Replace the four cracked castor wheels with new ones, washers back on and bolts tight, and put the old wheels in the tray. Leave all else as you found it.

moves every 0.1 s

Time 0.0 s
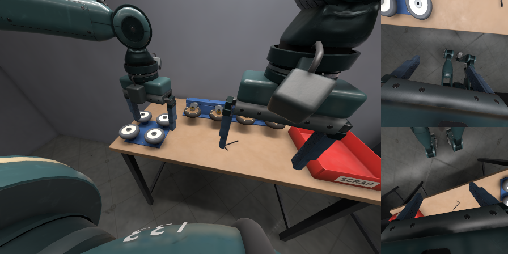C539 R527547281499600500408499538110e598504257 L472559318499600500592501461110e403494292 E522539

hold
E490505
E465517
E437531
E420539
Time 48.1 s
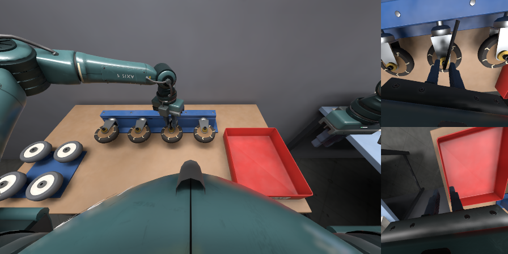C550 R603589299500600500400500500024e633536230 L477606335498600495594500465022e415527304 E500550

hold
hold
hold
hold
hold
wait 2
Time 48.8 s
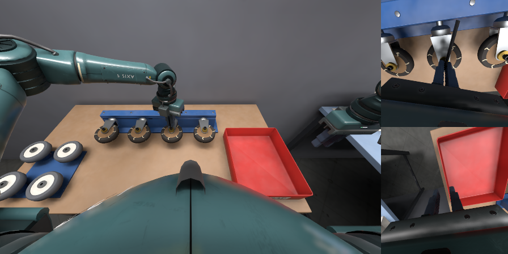C550 R603589299500600500400500500024e633536230 L477606335498600495594500465005e415527304 E500550

L500498500501500499500
L500495500503500499500
L500494500504500499500
L498493499504499499500
L488486499502492499500
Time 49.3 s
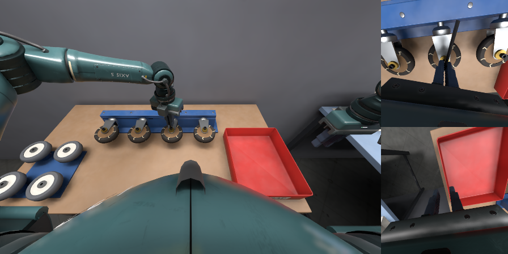C550 R603589299500600500400500500024e632536230 L476603334500600500594500467005e413525303 E500550

L475480500501485499500
L462485500500482500500
L454496499499482500500
L450502499499481500500
L450502500500481500500e468500477
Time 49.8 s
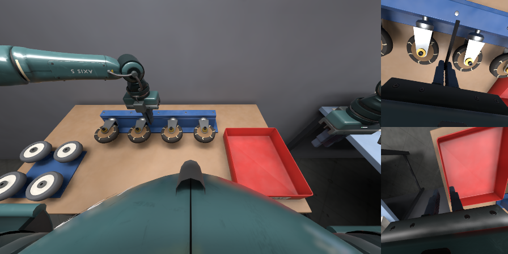C550 R603589299500600500400500500024e633536229 L454598334500600500600500501005e397523294 E500550

L451501500500481500500e471499476
L454501499500479500500
L472501500500467500500
L491501500499453500500
L500500500499446500500
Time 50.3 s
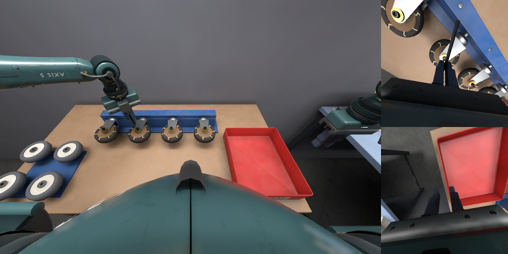C550 R604589299500600500400500500024e633536230 L438599334500600500580500560005e386523285 E500550

L501500500500449500500e502495501
L500500500500468500500
L500500500500489500500
hold
L500499501500500500500
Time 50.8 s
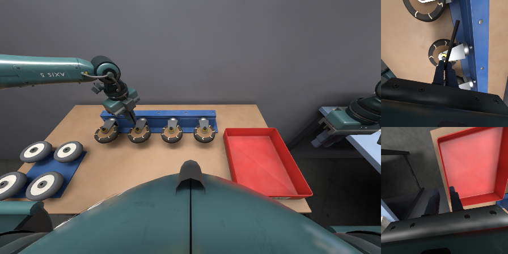C550 R603589299500600500400500500024e633536230 L438599334500600500551500586005e386523285 E500550

hold
L500501500
L500509499498500497500
L500516499496500493500
L500516500496500492500
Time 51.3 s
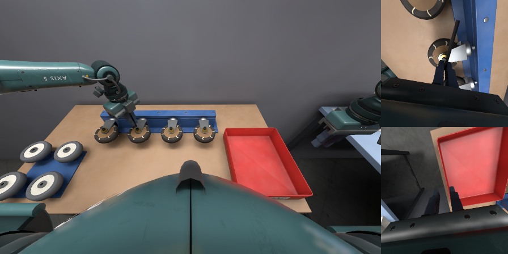C550 R603589299500600500400500500024e633536230 L438603334506600496551500586005e386525285 E500550

L499511500497500494500
L499506500
L500504500
L499502501500499500500
L497501501501497500500
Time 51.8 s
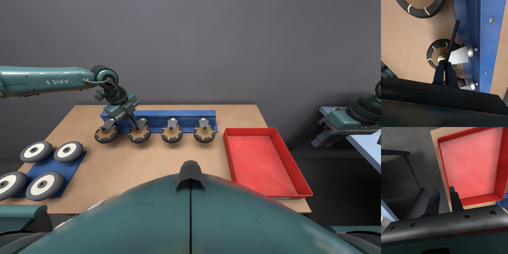C550 R603589299500600500400500500024e632536230 L438606334510599494550500587005e385528285 E500550

L498501499506501502500
L499501498510504504500
L501501500502501507500
L502501502493496508500
L502502502496501506500
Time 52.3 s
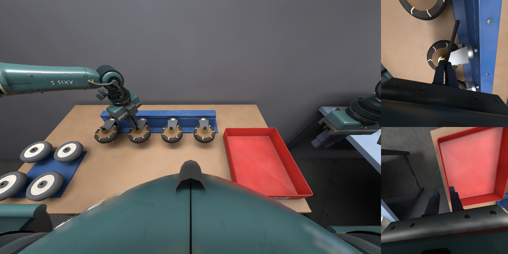C550 R603589299500600500400500500024e632536230 L438606334500600496550504587005e387526286 E500550

L501503500503507502500
L500504500504503500500
L500504500502497499500
hold
L500501500500498500500
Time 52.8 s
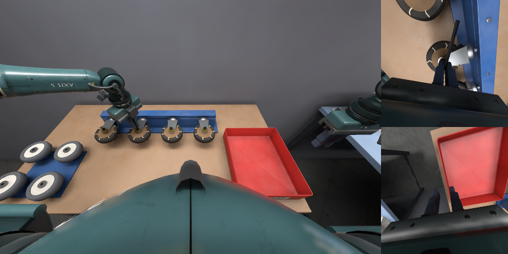C550 R603589299500600500400500500024e633536230 L438607334500600500552500586005e386526286 E500550

hold
hold
L500501500500500500511
hold
hold
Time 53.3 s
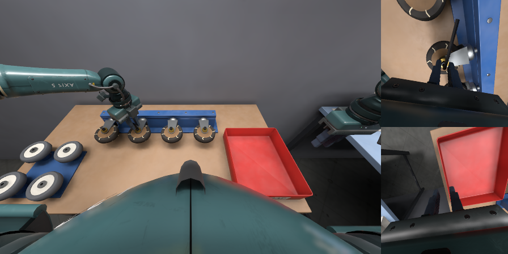C550 R603589299500600500400500500024e633536230 L438607334500600500551500586016e387526286 E500550

hold
L500497500
L500482500e500488497
L500468504500500500484e500484496
L499477522
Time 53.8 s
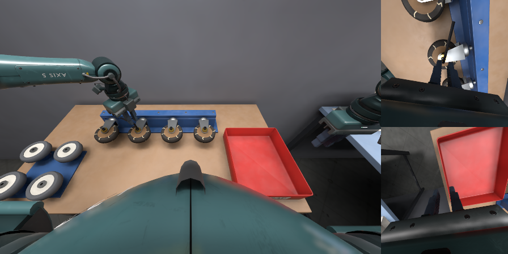C550 R603589299500600500400500500024e633536230 L438598336500600500551500586009e386522285 E500550

L495496540
L486517537
L477527522
L474520504
L476508490
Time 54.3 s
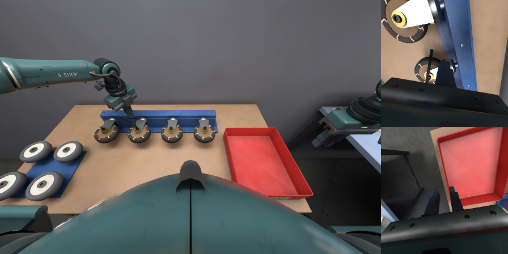C550 R603589299500600500400500500024e633536230 L429606348500600499551501586000e390527289 E500550

L481502482
L484501479501501500500
L488500476500503500500e482496479
L491500471500504500500
L502500466500505500500
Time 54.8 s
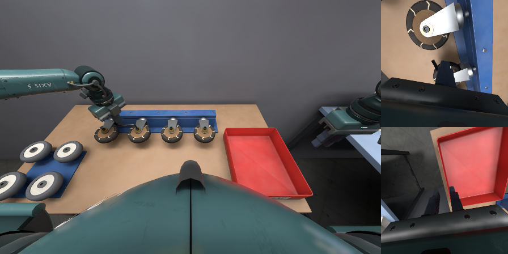C550 R603589299500600500400500500024e633536230 L422606334500600501555499584000e380527279 E500550

L514501463499506500500
L528501466499506500500
L539500474500506500500
L546500490500506500500e519493524
L548500506499506500500e529492534
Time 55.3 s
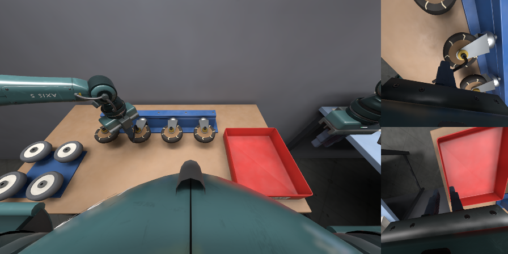C550 R604589300500600500400500500024e633536230 L441606322500600501564500577000e381526280 E500550

L542500523499506500500e536496537
L530500535500505500500
L510499543500505500500
L491499544500506499500
L473499535501506499500
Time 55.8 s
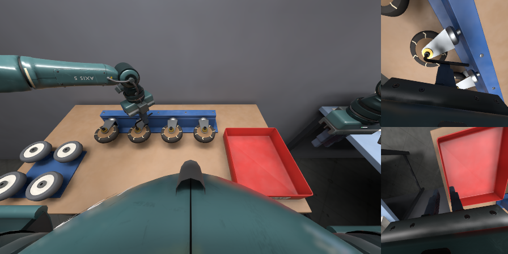C550 R603589299500600500400500500024e632536230 L447606342500600499572500569000e395526293 E500550

L460499522501506500500
L455500501501506500500
L458500482501506500500e470497472
L471500466500506501500
L487500457500506501500
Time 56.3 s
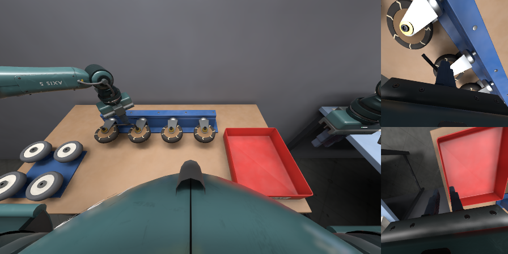C550 R604589299500600500400500500024e633536230 L428606335500600500579500561000e383527283 E500550

L508500457500505500500
L525500463499505500500
L539500479499506500500
L546500496500506500500
L542500516500506500500e531495533
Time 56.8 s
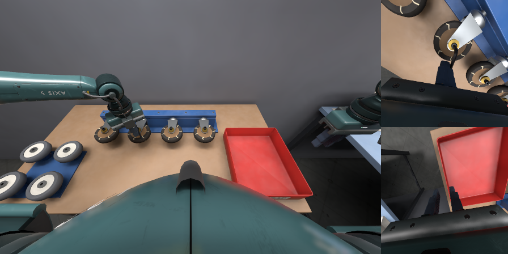C550 R603589299500600500400500500024e633536230 L445606323500600501586500552000e384526283 E500550

L531500533499506500500e534496532
L513499542500506500500
L495499545500505500500
L475499537500505499500
L462500524501506499500
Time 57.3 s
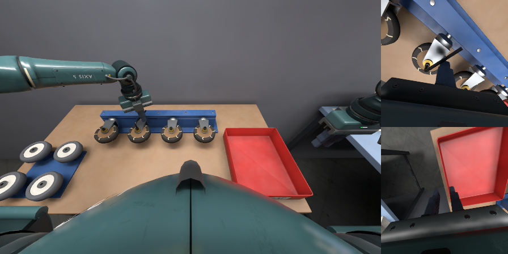C550 R603589299500600500400500500024e632536229 L444606344500600499591500542000e395527293 E500550

L454500504501506500500
L457500486501506501500
L469500469501506501500
L484500457500506500500e473498469
L505500456499505500500e483495478
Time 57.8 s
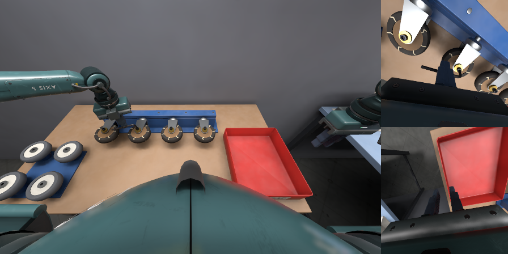C550 R604589299500600500400500500024e633536230 L428606331500600501595500532000e380528279 E500550

L523500461499505500500
L538500476499506500500
L545500493500506500500
L542500514500506500500
L534500530500506500500
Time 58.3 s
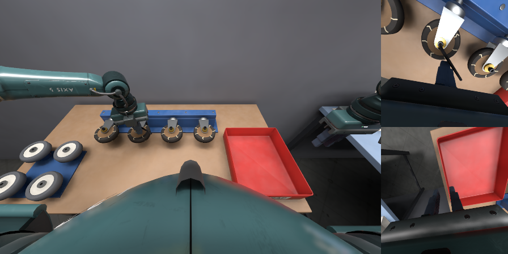C550 R603589299500600500400500500024e633536230 L448605327500600500598500521000e386526286 E500550

L516500541500506500500
L498499545500506500500
L478499539500505499500e506501505
L463500526500505499500
L455499507501506500500
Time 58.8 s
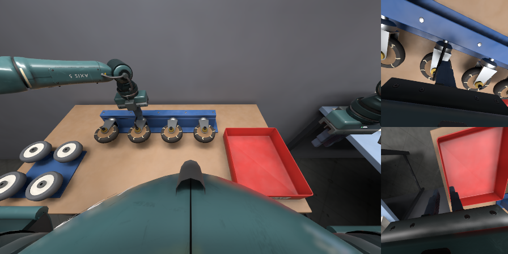C550 R603589299500600500400500500024e632536230 L440605345500600500599500511000e393528292 E500550

L455500488501506501500
L466500471501506501500
L482500459500506500500
L502500456500506500500
L520500459499506500500
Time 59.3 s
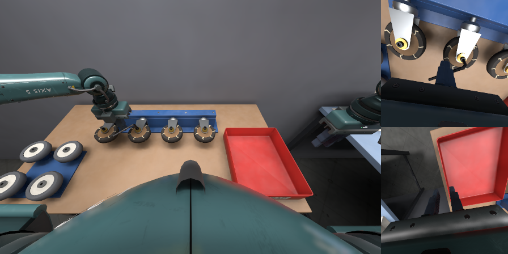C550 R604589299500600500400500500024e633536230 L430605327500600501600500499000e379528277 E500550

L536500473499505500500e508494509
L544500491499505500500
L544500511500506500500
L536500528500506500500
L519499540500506500500
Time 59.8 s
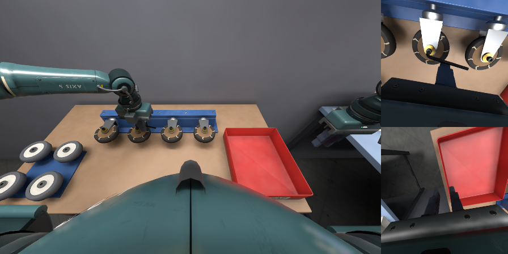C550 R603589299500600500400500500024e633536230 L450605330500600500599500488000e389527289 E500550

L502500544500506500500
L489499537500506499500
L483499524500505499500
L492497507501503500500
L504493493
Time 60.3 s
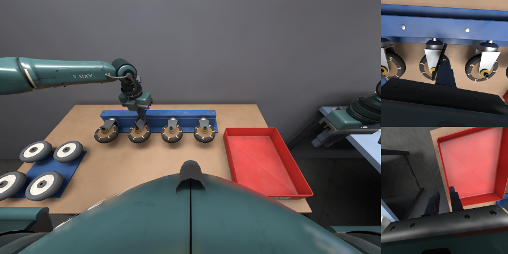C550 R604589299500600500400500500024e633536230 L447604343500600500598500480000e395529293 E500550

L505482490
L498475490500501500522e493485492
L484481485496504501500
L473493481493507502500
L480500487495505501500
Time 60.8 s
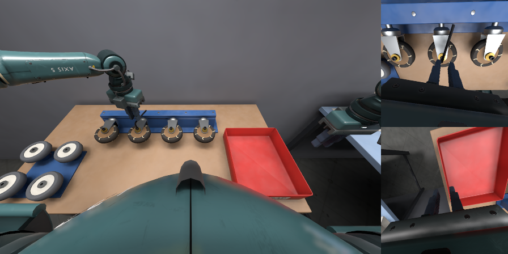C550 R603589299500600500400500500024e633536230 L440597335498600494596500474022e389524288 E500550

L493500495
hold
hold
hold
hold
L500509501500503500500
